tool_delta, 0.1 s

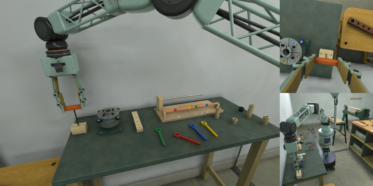R -341 308 580, 0 100 0, -98 0 -21, 73. Base. Camera 1325, -2 40 92, 100 4 0

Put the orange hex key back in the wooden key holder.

R500500512500500500491 B500500500
